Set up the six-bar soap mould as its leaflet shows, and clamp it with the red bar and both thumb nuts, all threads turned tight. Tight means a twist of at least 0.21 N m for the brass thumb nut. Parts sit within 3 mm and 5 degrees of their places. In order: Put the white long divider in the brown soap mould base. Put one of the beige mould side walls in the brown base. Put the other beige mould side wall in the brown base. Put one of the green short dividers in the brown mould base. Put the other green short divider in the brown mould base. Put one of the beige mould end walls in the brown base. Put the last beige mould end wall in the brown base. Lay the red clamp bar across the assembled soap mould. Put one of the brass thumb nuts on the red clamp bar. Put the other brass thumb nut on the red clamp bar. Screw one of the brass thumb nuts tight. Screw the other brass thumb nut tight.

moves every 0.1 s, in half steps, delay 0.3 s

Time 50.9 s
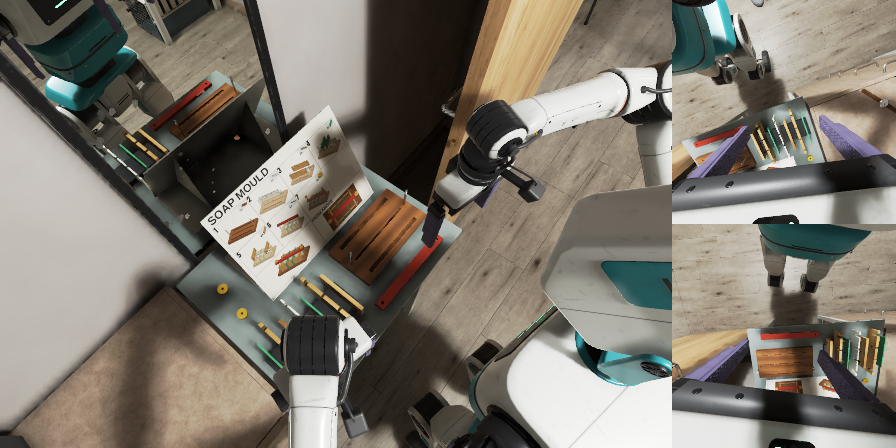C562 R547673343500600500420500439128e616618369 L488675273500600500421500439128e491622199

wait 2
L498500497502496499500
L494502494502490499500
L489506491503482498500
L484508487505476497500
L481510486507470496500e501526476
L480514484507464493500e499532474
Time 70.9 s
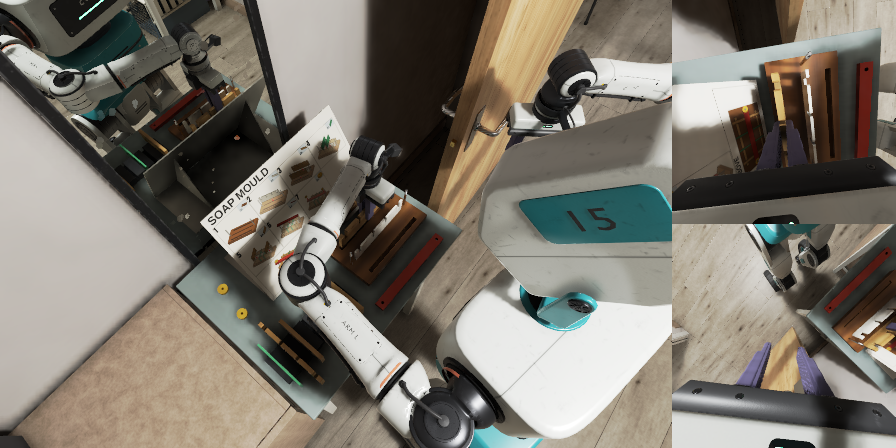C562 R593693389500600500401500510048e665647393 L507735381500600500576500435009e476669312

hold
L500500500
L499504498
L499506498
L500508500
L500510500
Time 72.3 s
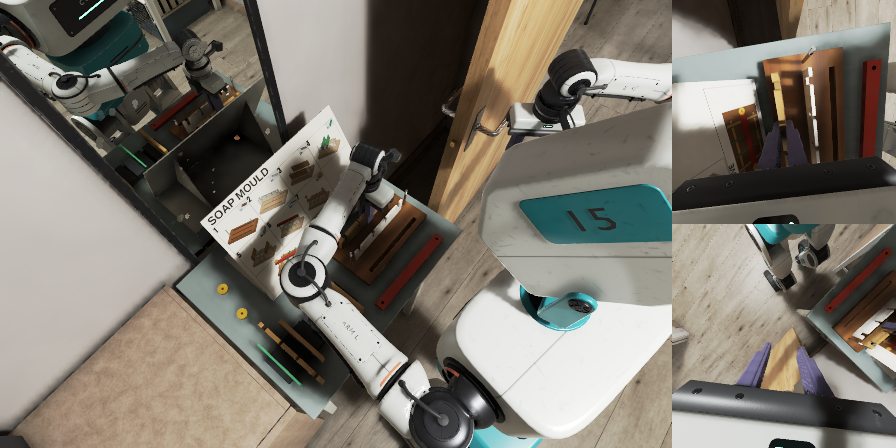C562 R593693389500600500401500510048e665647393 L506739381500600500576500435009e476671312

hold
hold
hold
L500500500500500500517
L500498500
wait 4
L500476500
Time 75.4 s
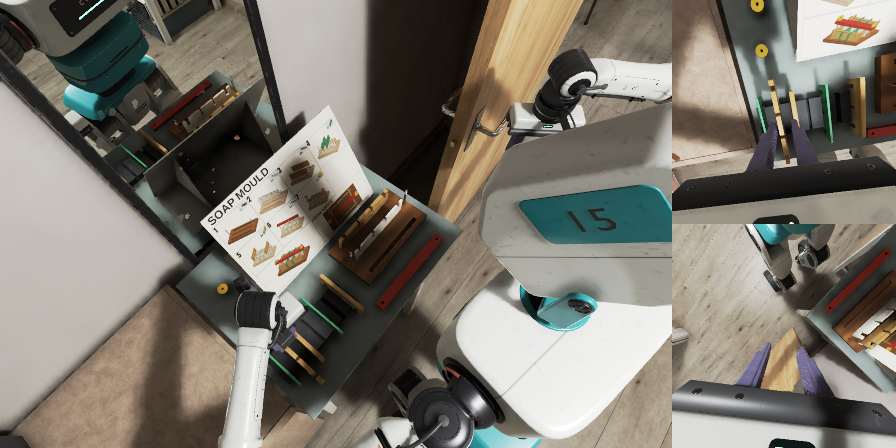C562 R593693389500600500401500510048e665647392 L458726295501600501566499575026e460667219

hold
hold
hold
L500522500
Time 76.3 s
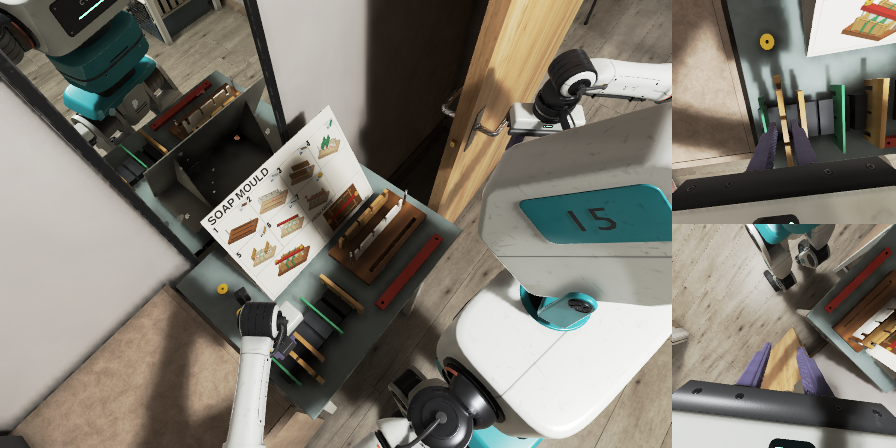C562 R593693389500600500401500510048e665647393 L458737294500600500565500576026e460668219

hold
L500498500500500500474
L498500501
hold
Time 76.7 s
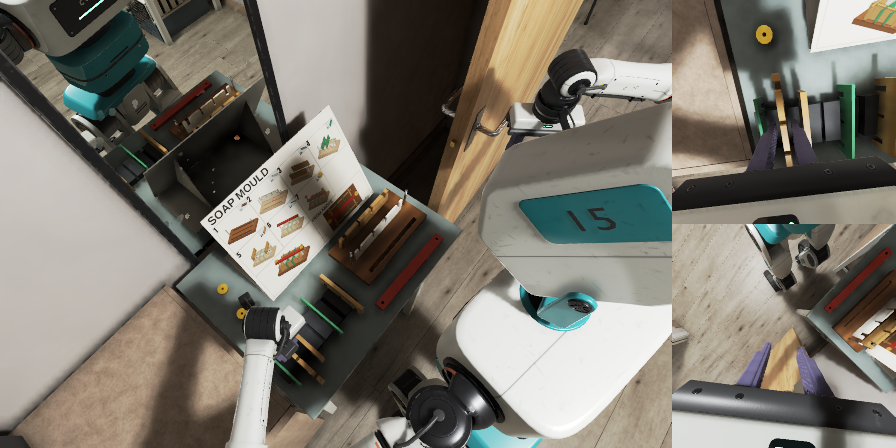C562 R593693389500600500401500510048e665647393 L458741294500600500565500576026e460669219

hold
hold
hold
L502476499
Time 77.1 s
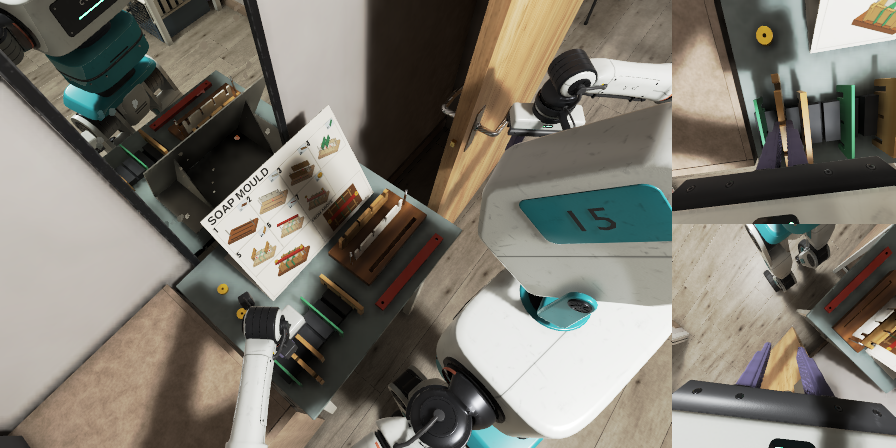C562 R593693389500600500401500510048e665647393 L458741294500600500565500576009e460669219

L502448499
L503420505500504500500
L513404516500510500500e488482522
Re502498499 L539414541499524498500e475480553
L563436566497542499500e465482588
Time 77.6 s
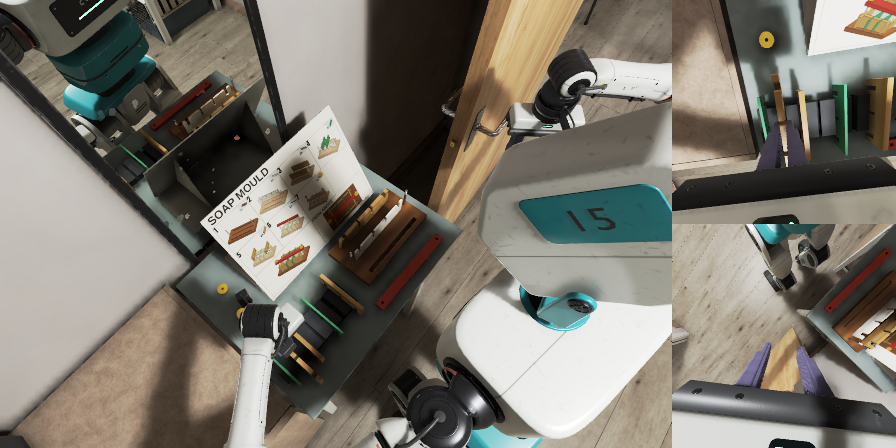C562 R593693389500600500401500510048e665647393 L458730294500600501566500576009e460667219

L579460582498552501500e464486605
L584478590500556500500e472484617
L587490591501556497500
L587498591501556497500
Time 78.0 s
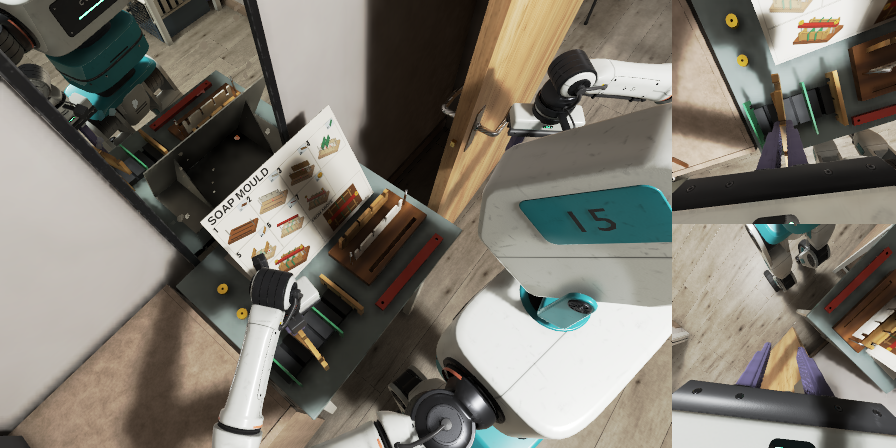C562 R593693389500600500401500510048e665646392 L470716307499600500584501554009e453663236

L586500589502558499500
L586500589502558499500
L587500591502556499500
L587502591502556499500
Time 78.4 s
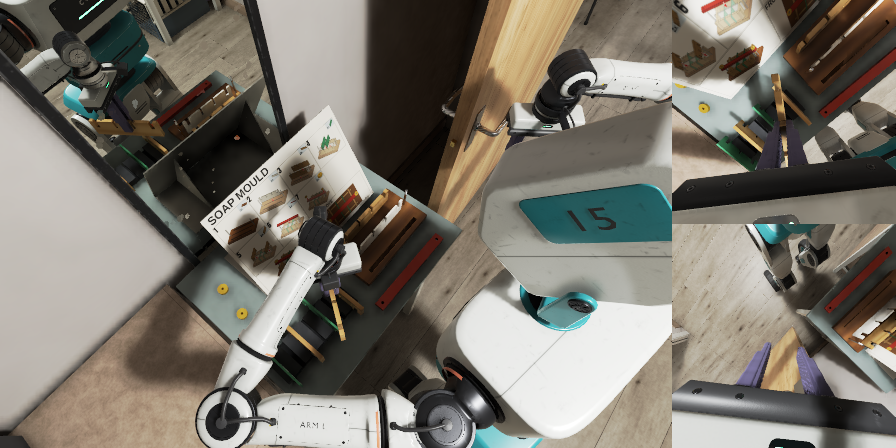C562 R593693389500600500401500510048e665646392 L489714327500600499599501513009e452661265

L585504592502556499500e550490611
L584508590502556499500
L583520589503556498500
L576538582503552498500
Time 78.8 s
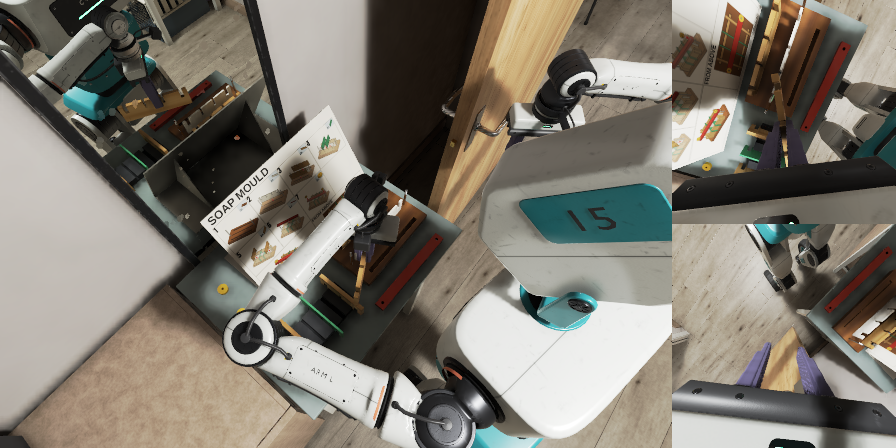C562 R593693389500600500401500510048e665646392 L509715347500600499595500470009e461660292

L552562557503536501500
L527578533503518501500
L509570513
L499550503
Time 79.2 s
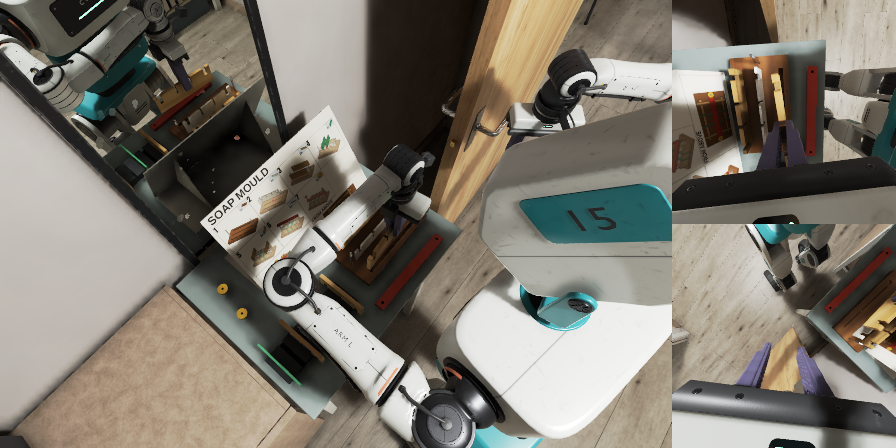C562 R593693389500600500401500510048e665646392 L525723364499600499578500438009e474663310

L497526499502500499500
L497510499
hold
L500502500
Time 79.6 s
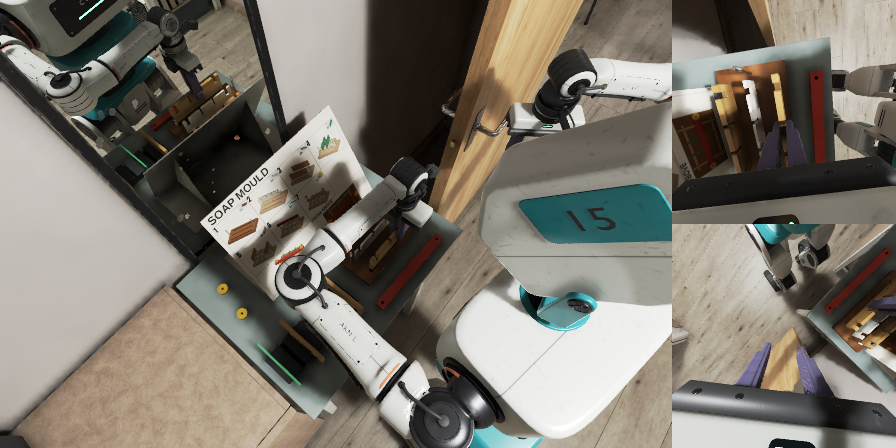C562 R593693389500600500401500510048e665646392 L526734365500600500576500435009e474669311

hold
hold
hold
hold
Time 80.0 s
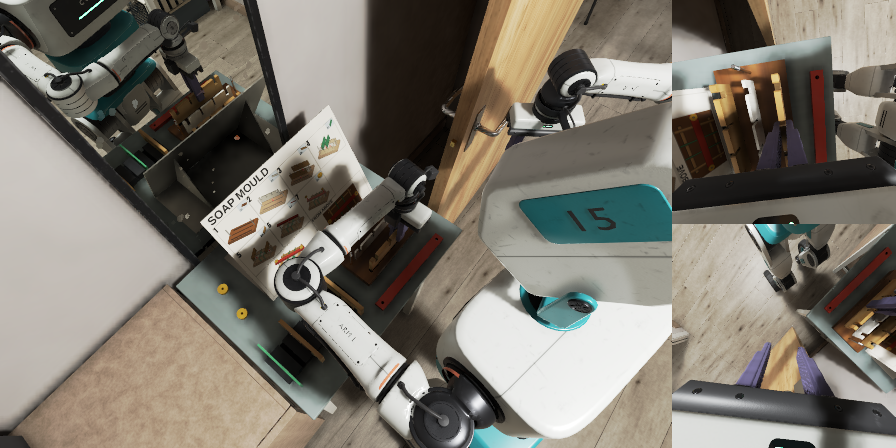C562 R593693389500600500401500510048e665646392 L526735365500600500576500435009e474670310

L500504500
L499508498
L499510498
L500510500
L500512500
L500512500
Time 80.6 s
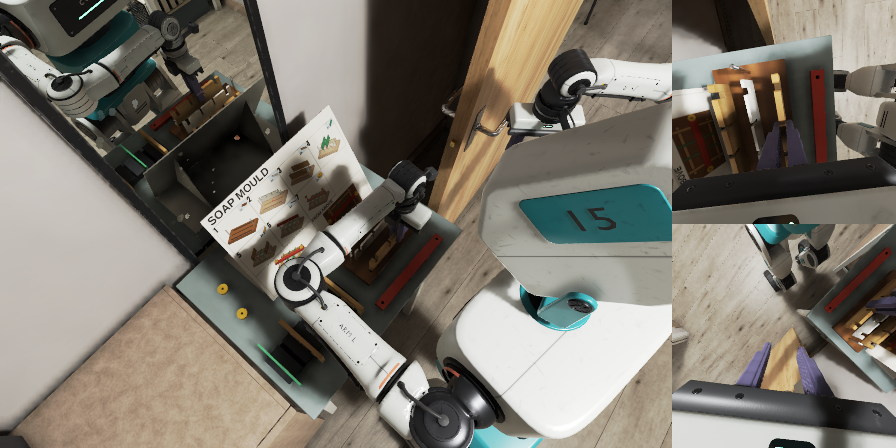C562 R593693389500600500401500510048e665646392 L526736365500600500576500435009e474670310

L500510500
hold
L500502500
hold
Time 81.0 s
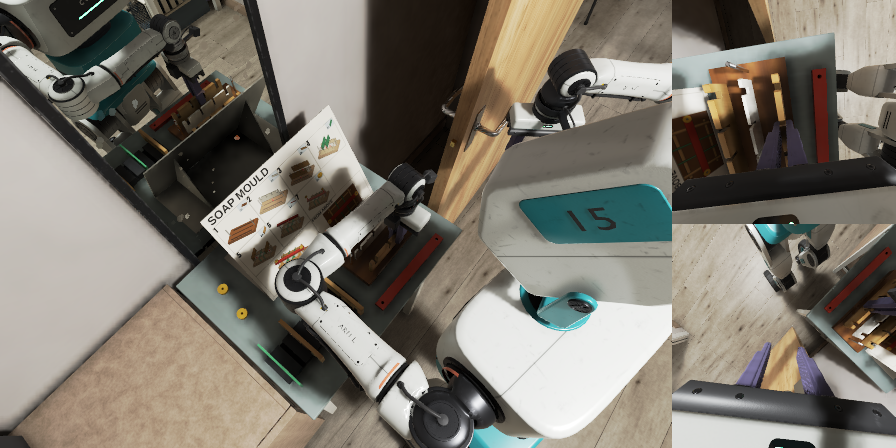C562 R593693389500600500401500510048e665646392 L526739365500600500576500435009e474672310

hold
L500502500500500500517
L500500500
hold
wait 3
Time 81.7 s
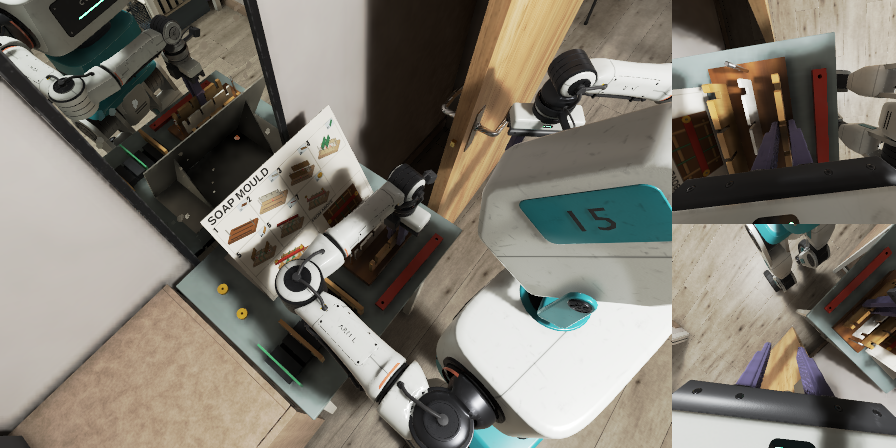C562 R593693389500600500401500510048e665646392 L526739365500600500576500435026e474672310

hold
L500478500
L499452498500498500500
L487432484500486500500
L471426464500472500500
L451444437500450500500
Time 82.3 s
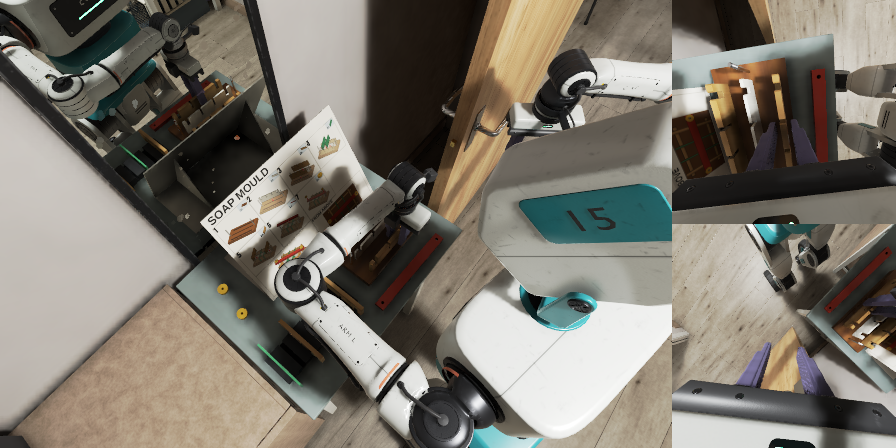C562 R593693389500600500401500510048e665646392 L526734365500600500577500436026e474669310

L434470415498430501500
L424488404497422499500
L422496401499420498500
L422500401497420499500
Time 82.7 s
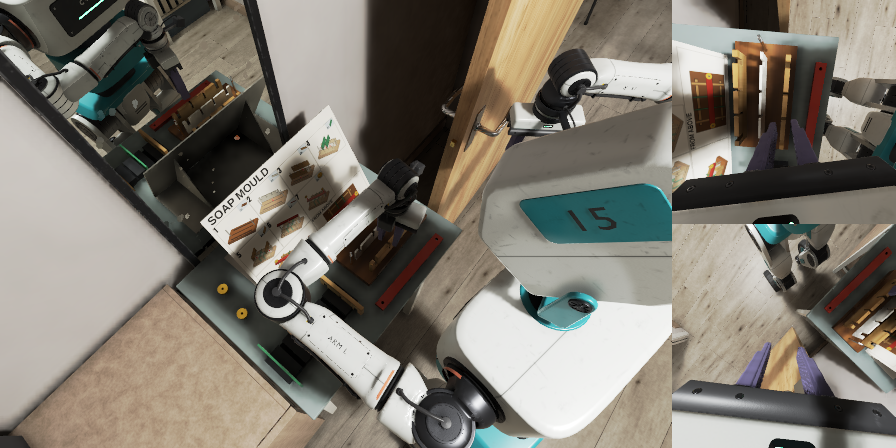C562 R593693389500600500401500510048e665646392 L516722352500600501595501467026e464663298

L422502401497420499500
L422504401497420499500
L425506401497422499500
L432518413498430501500
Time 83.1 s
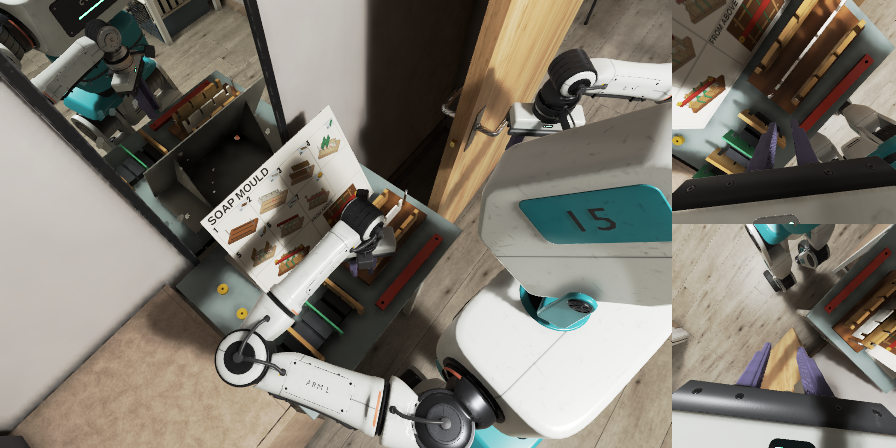C562 R593693389500600500401500510048e665646392 L498721331500600501596499527026e453664271

L446530430497444502500
L468536459496466501500
L486536483497486499500
L497524495
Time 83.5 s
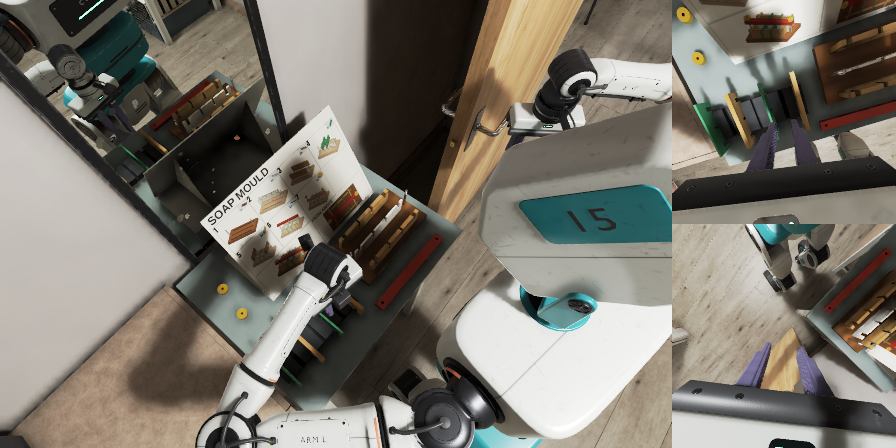C562 R593693389500600500401500510048e665646392 L484725312500600501570499572026e452666244

L499510498
L500504500
hold
hold
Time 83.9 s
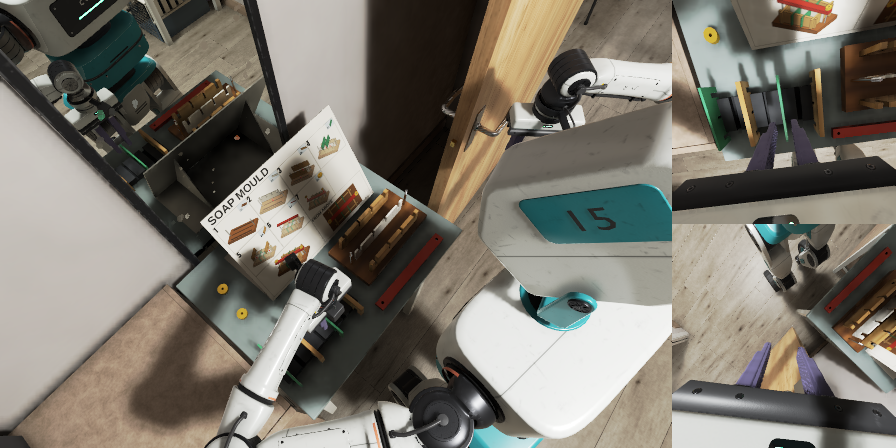C562 R593693389500600500401500510048e665646392 L482730310500600500565500576026e452668241

hold
L501516502e499498498
L499532503
L498542501
L500546500
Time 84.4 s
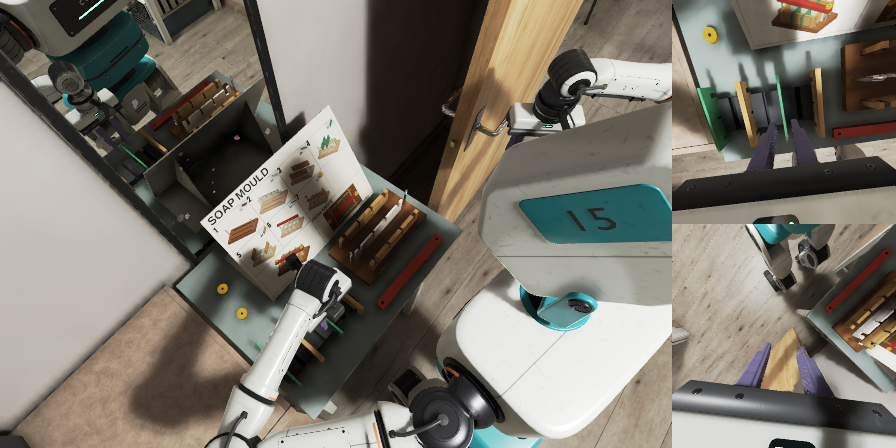C562 R593693389500600500401500510048e665646392 L482730310500600500565500576026e452668241

L502538499
L500526500
L500514500
hold
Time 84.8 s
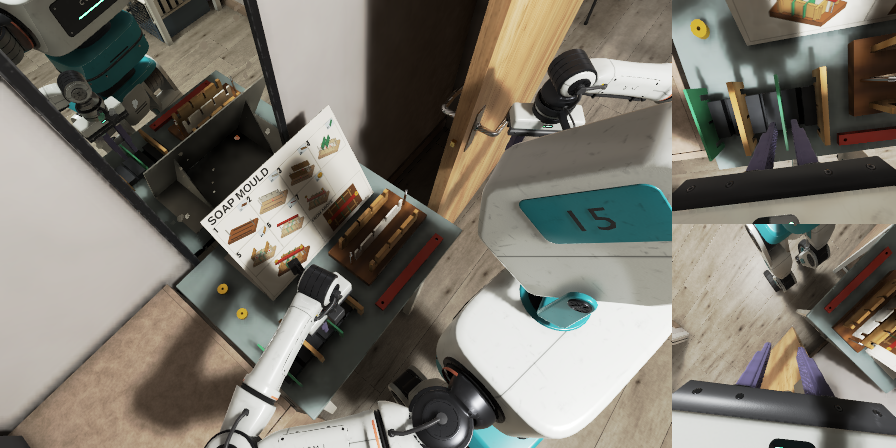C562 R593693389500600500401500510048e665646392 L482740310500600499565500576026e452671241

hold
L500500500501500502474
hold
hold
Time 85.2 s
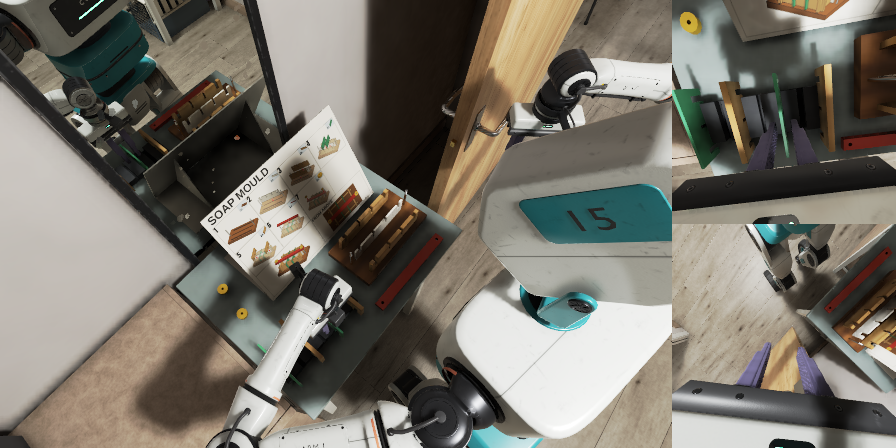C562 R593693389500600500401500510048e665646392 L482742310500600500565500576026e452672241

hold
hold
hold
hold
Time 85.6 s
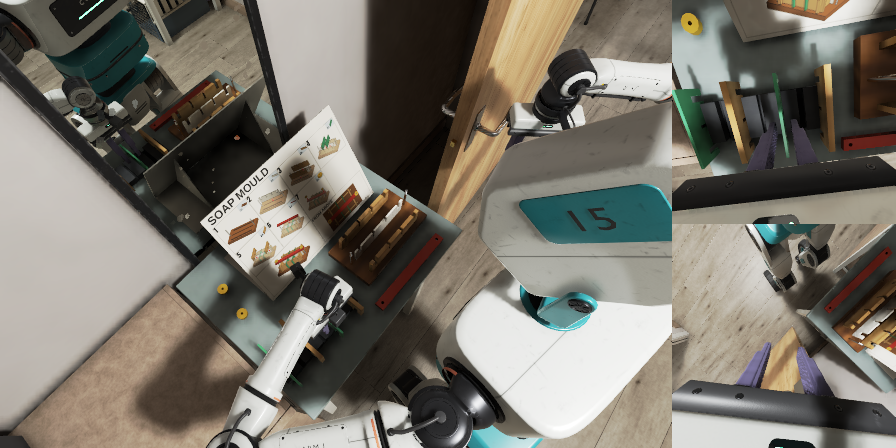C562 R593693389500600500401500510048e665646392 L482742310499600500565500576018e452672241

hold
L500478500
L500452500
L501424504
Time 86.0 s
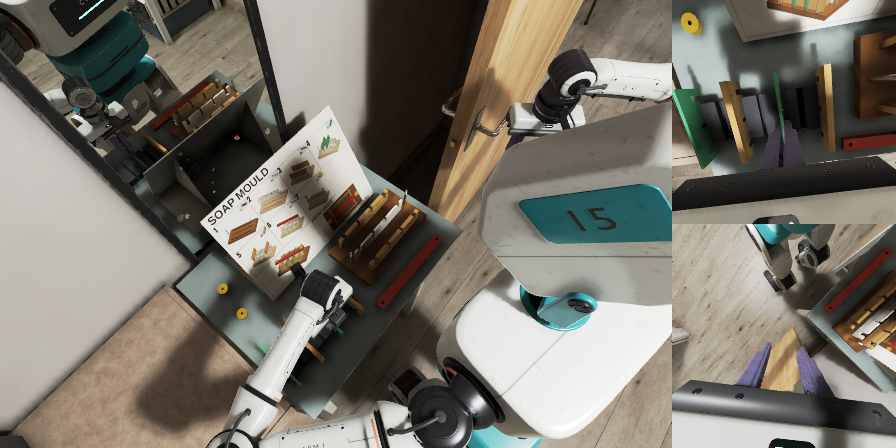C562 R593693389500600500401500510048e665646392 L482742310499600500565500576004e452672241

L508410512499500498500
L527416540e493466562
L547432570e493462601
L559456588e502472626
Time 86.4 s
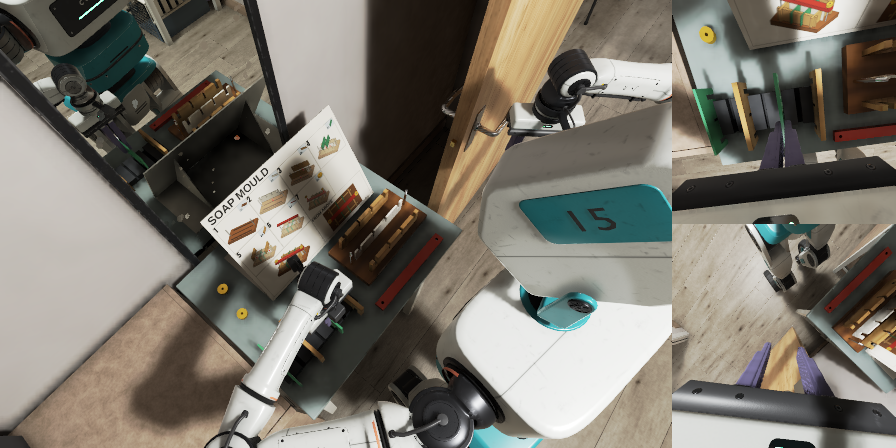C562 R593693389500600500401500510048e665646392 L483727311500600501565500576004e452667243

L564476597
L566488600
L566494600
L566500600503498501500
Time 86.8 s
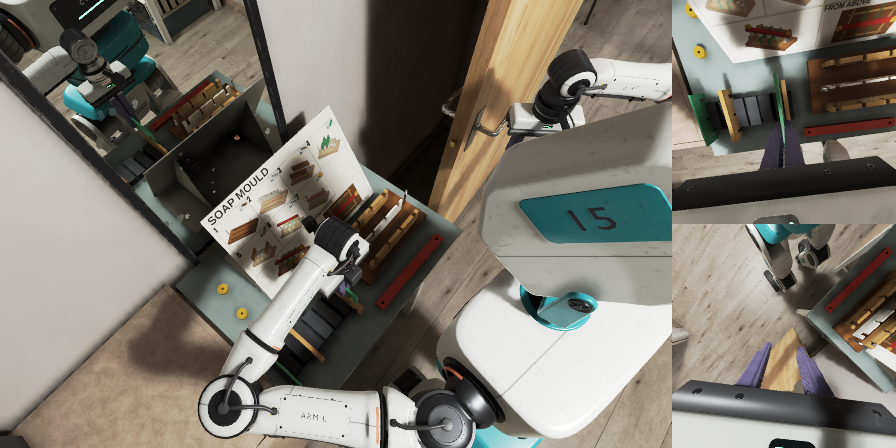C562 R593693389500600500401500510048e665646392 L495717329500600499565501576004e452661269

L565500601
L565502601
L564504599
L557514589
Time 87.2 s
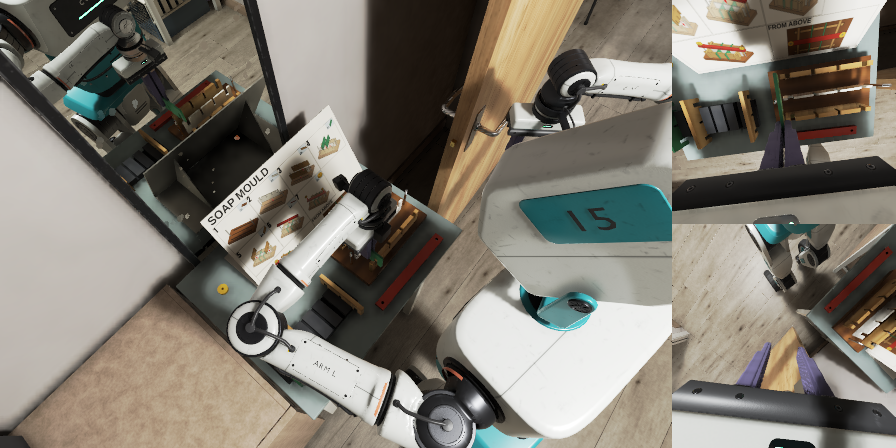C562 R593693389500600500401500510048e665646392 L510716351500600499565501576004e462659295

L545526575
L527534547
L509534521
L499524506
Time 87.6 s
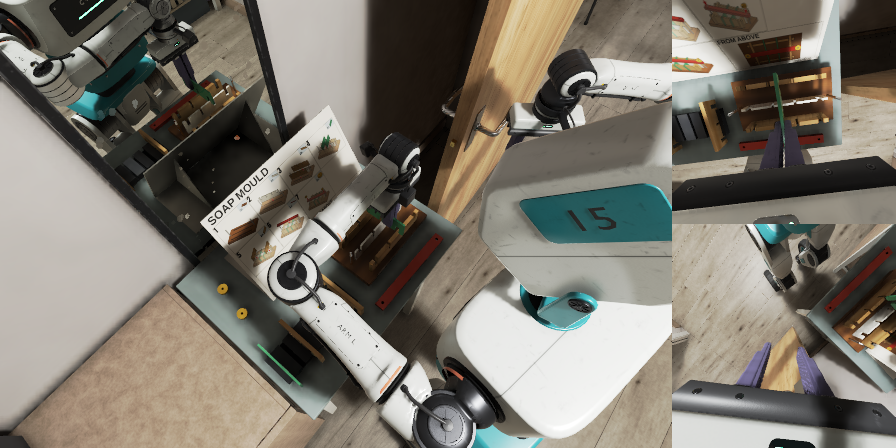C562 R593693389500600500401500510048e665646392 L522719370500600499565501576004e477659312

L498512501
hold
hold
hold
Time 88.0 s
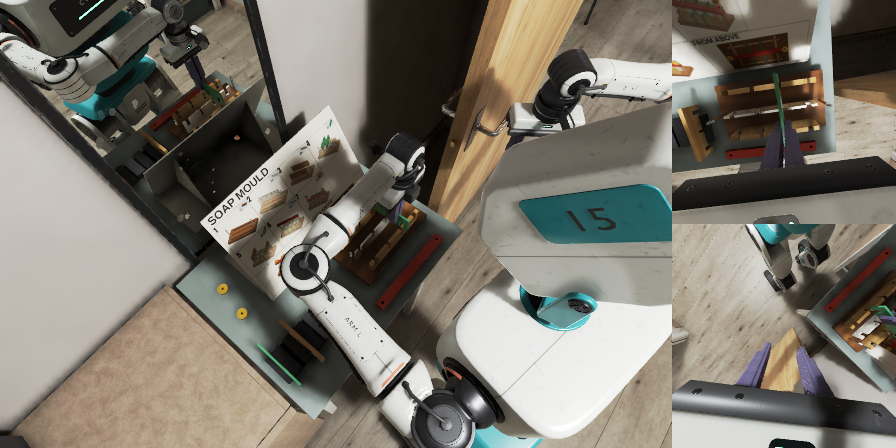C562 R593693389500600500401500510048e665646392 L524724373500600500565500576004e478662314

L500502500
L500504500
L500506500
L500510500
L500512500
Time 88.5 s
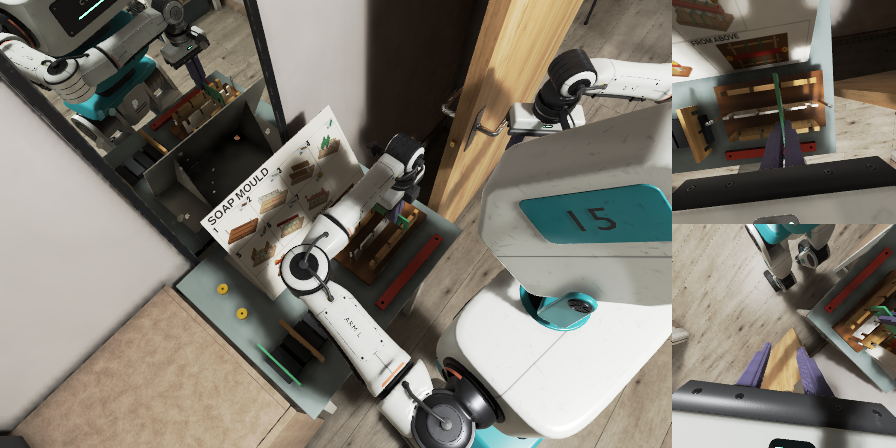C562 R593693389500600500401500510048e665646392 L524724373500600500565500576004e478662314

L500512500
L500510500
L500510500
L500510500
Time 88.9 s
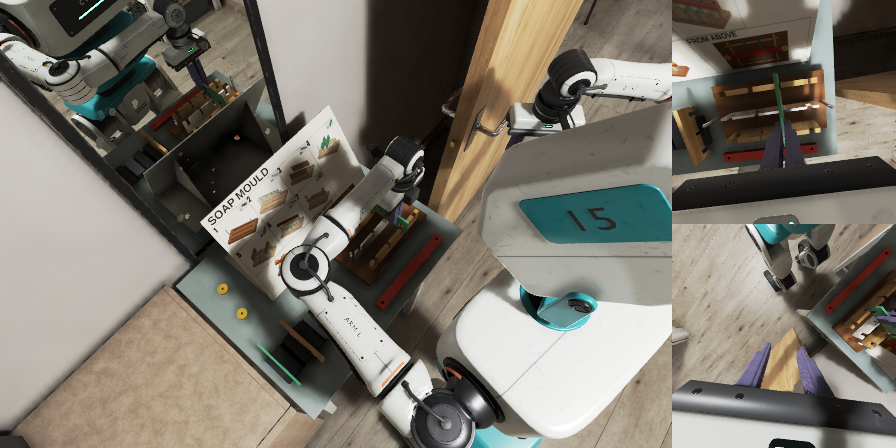C562 R593693389500600500401500510048e665646392 L524727373500600500565500576004e478663314

L500512500
L500512500
L500510500
L500510500
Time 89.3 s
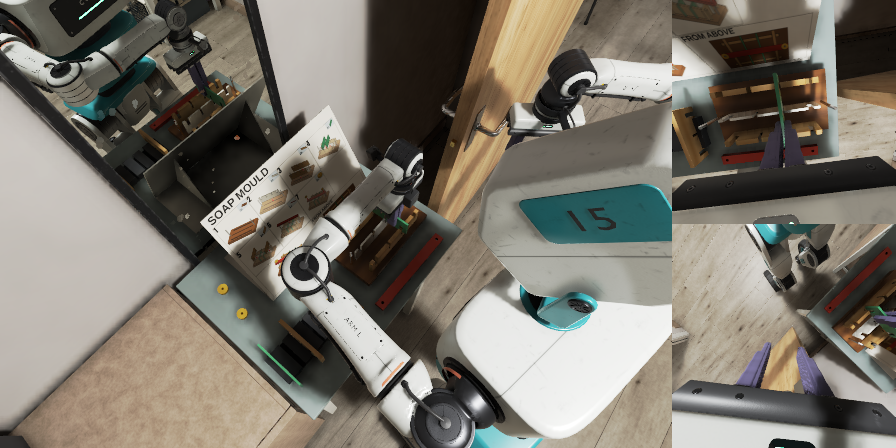C562 R593693389500600500401500510048e665646392 L524729373500600500565500576004e478665314

L500512500
L500512500
L500510500
L500510500
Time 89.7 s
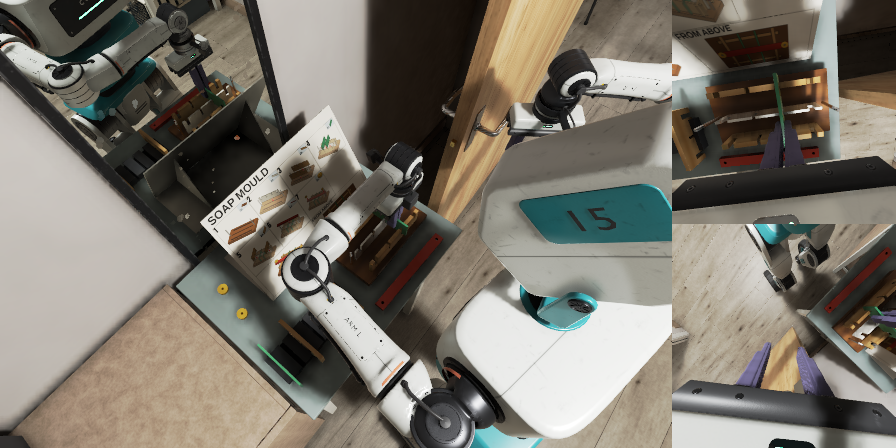C562 R593693389500600500401500510048e665646392 L524732373500600500565500576004e478666314

L500512500
L500512500
L500510500
L500510500
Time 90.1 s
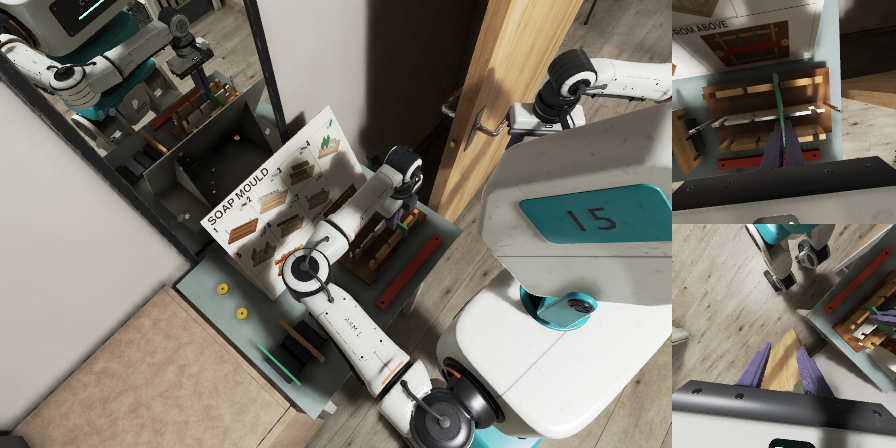C562 R593693389500600500401500510048e665646392 L524734373500600500565500576004e478667314

L500512500
L500512500
L500510500
L500510500
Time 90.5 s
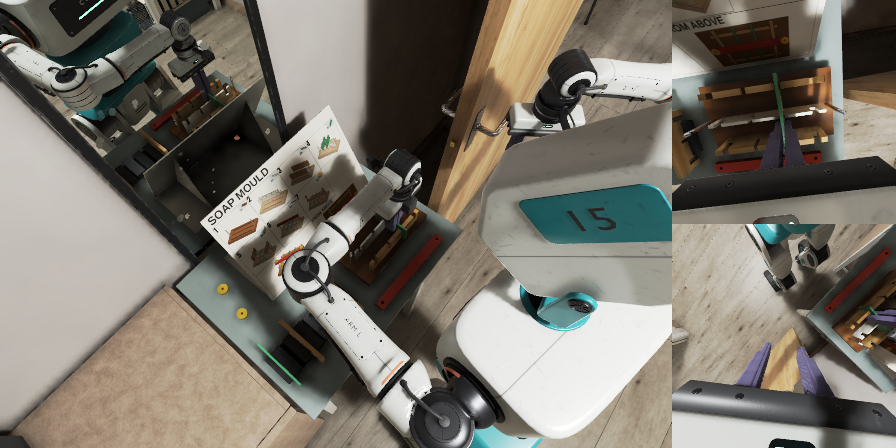C562 R593693389500600500401500510048e665646392 L524737373500600500565500576004e478669314

L500510500
L500506500
L500504500
hold
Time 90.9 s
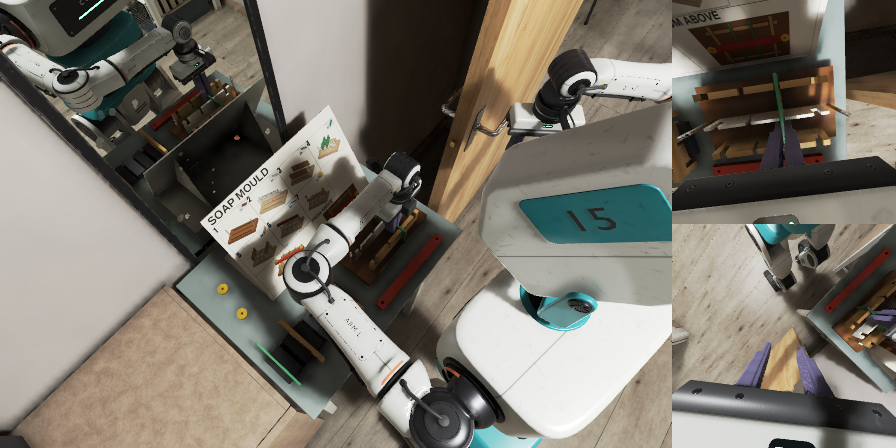C562 R593693389500600500401500510048e665646392 L524739373500600500565500576004e478670314

hold
L500502500499500498522
hold
L500500500
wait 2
L500500500
hold
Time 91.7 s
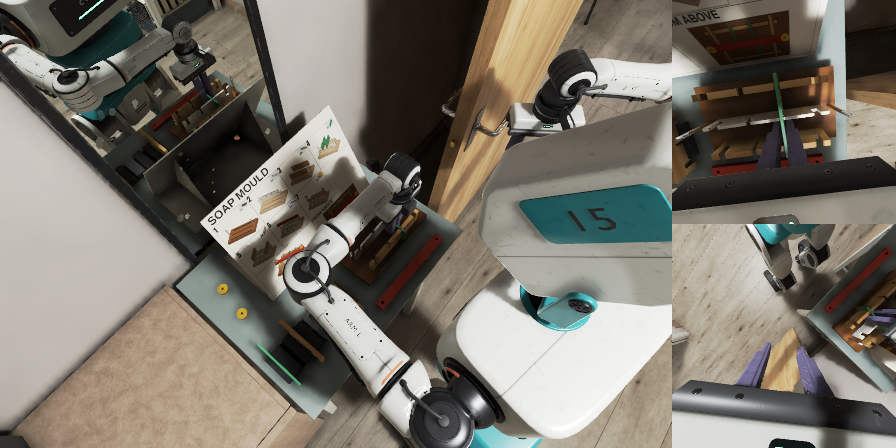C562 R593693389500600500401500510048e665646392 L524739373500600500565500576026e478670314

hold
L500478500
L499452498
L493426490
L483412478
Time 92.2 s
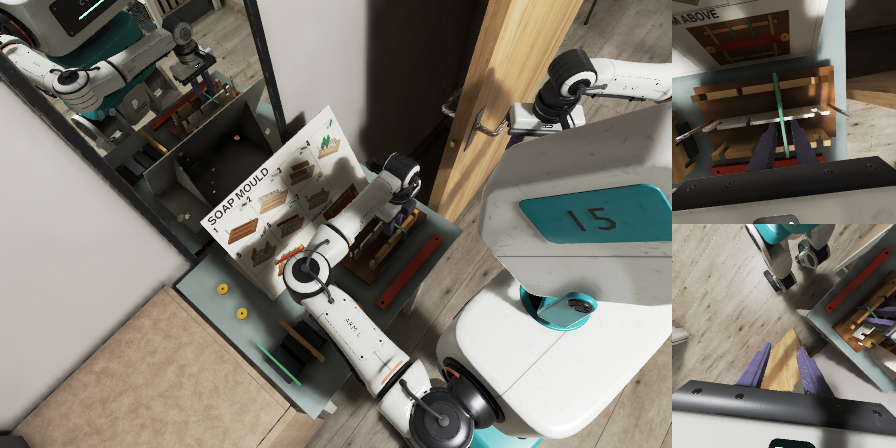C562 R593693389500600500401500510048e665646392 L524737373500600500565500576026e478669313

L464420449
L446438423
L434458407
L430472402
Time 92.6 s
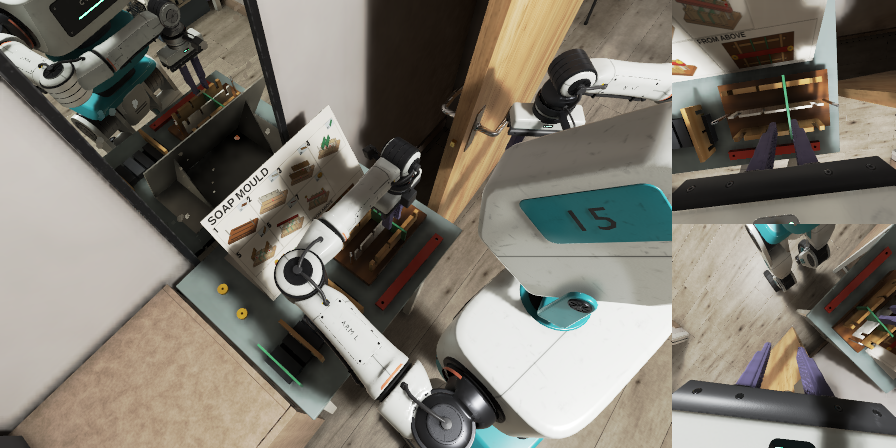C562 R593693389500600500401500510048e665646392 L520720367500600500565500576026e473660308

L428486399
L428492399
L427498397e460504385
L427502397e470506378
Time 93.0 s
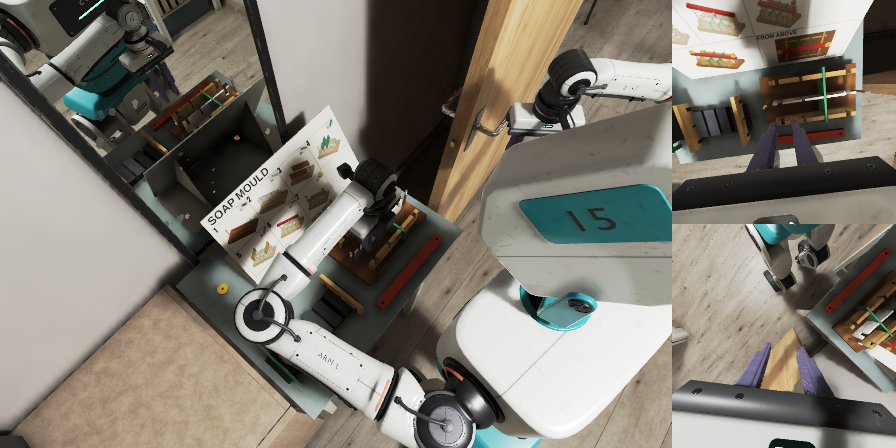C562 R593693389500600500401500510048e665646392 L505713346500600501564499576026e459658288

L428502399e480508372
L428502399
L427502397
L427502397
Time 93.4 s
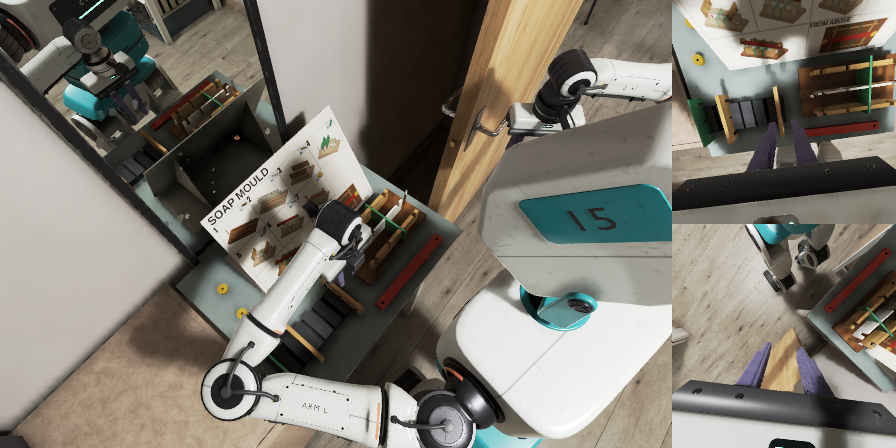C562 R593693389500600500401500510048e665647392 L489712324500600501564499576026e451660260

L428502399
L428504399
L427514402
L434528407
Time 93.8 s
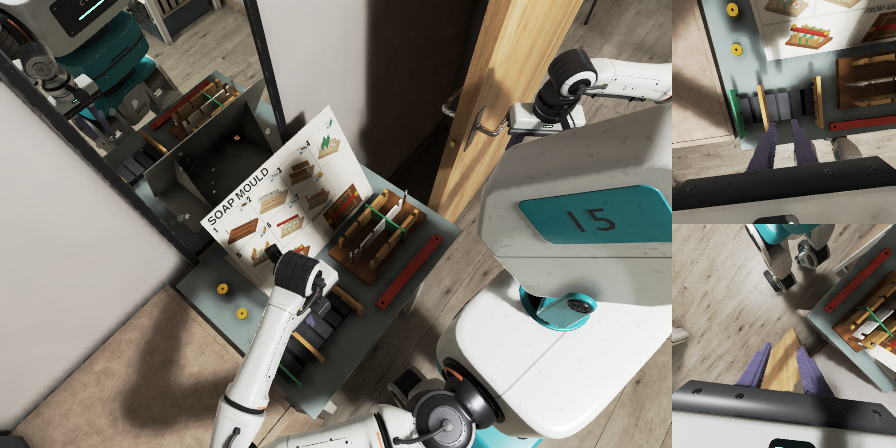C562 R593693389500600500401500510048e665647392 L473713302500600501565499576026e455663231

L455552436
L477572469
L492564491
L498544497
